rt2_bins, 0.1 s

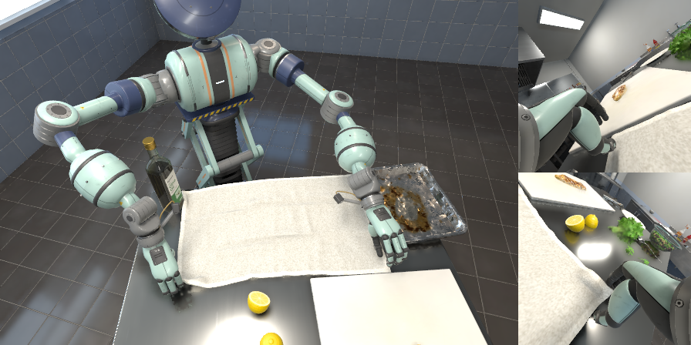R 602 -384 28, -10 1 -100, 99 -7 -10, 34, tips 15 22 124, 21 71 125, 4 71 125, -12 71 122. L 850 133 43, 52 -10 -85, -83 19 -53, 36, tips 15 -21 124, 21 -72 125, 4 -72 125, -12 -72 122. Camera 1081 -341 842, -62 30 -72, 48 87 -5

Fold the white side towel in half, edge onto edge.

0 128 127 138 128 126 135 165 128 128 128 128 128 128 128 128 128 128 128 128 123 127 135 134 131 121 164 128 128 128 128 128 128 128 128 128 128 128 128
